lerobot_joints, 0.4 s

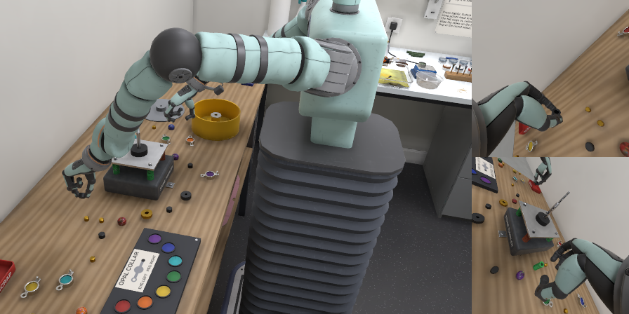R joints 35 33 -48 114 54 -87 58, 420 -57 133, 0 0 -100, 83 55 0, 19, tips 14 17 91, 14 61 92, 6 36 63. L joints 97 53 -139 88 43 -25 119, 556 325 122, -1 2 -100, -99 -11 1, 4, tips 14 -27 104, 13 -50 106, 6 -38 53. Torso joints 344. Base. Camera 99 1081 822, 10 -82 -57, -98 -17 7
{"right_j1.pos": 34.6, "right_j2.pos": 33.4, "right_j3.pos": -47.9, "right_j4.pos": 114.1, "right_j5.pos": 53.7, "right_j6.pos": -86.7, "right_j7.pos": 57.7, "right_grip.pos": 24, "right_thumb_x.pos": 14.1, "right_thumb_y.pos": 17.3, "right_thumb_z.pos": 90.6, "right_index_x.pos": 14.1, "right_index_y.pos": 61.5, "right_index_z.pos": 91.8, "right_middle_x.pos": 5.5, "right_middle_y.pos": 36.3, "right_middle_z.pos": 62.6, "left_j1.pos": 97.1, "left_j2.pos": 53.4, "left_j3.pos": -139.3, "left_j4.pos": 87.9, "left_j5.pos": 42.6, "left_j6.pos": -25.1, "left_j7.pos": 119.3, "left_grip.pos": 5, "left_thumb_x.pos": 13.7, "left_thumb_y.pos": -27.4, "left_thumb_z.pos": 104.4, "left_index_x.pos": 13.1, "left_index_y.pos": -49.8, "left_index_z.pos": 105.6, "left_middle_x.pos": 5.5, "left_middle_y.pos": -37.8, "left_middle_z.pos": 52.9, "t1.pos": 343.8, "forward.pos": 0.0, "left.pos": 0.0, "turn_left.pos": 0.0}

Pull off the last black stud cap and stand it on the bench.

{"right_j1.pos": 34.6, "right_j2.pos": 33.5, "right_j3.pos": -47.9, "right_j4.pos": 114.5, "right_j5.pos": 53.6, "right_j6.pos": -87.0, "right_j7.pos": 58.0, "right_grip.pos": 24, "right_thumb_x.pos": 14.1, "right_thumb_y.pos": 17.1, "right_thumb_z.pos": 90.6, "right_index_x.pos": 14.0, "right_index_y.pos": 61.6, "right_index_z.pos": 91.8, "right_middle_x.pos": 5.5, "right_middle_y.pos": 36.3, "right_middle_z.pos": 62.7, "left_j1.pos": 81.9, "left_j2.pos": 33.9, "left_j3.pos": -131.5, "left_j4.pos": 60.6, "left_j5.pos": 78.8, "left_j6.pos": -61.8, "left_j7.pos": 104.3, "left_grip.pos": 0, "left_thumb_x.pos": 14.7, "left_thumb_y.pos": -37.5, "left_thumb_z.pos": 101.3, "left_index_x.pos": 14.2, "left_index_y.pos": -39.3, "left_index_z.pos": 102.1, "left_middle_x.pos": 5.5, "left_middle_y.pos": -37.8, "left_middle_z.pos": 52.8, "t1.pos": 343.4, "forward.pos": -0.2, "left.pos": 0.1, "turn_left.pos": 0.0}
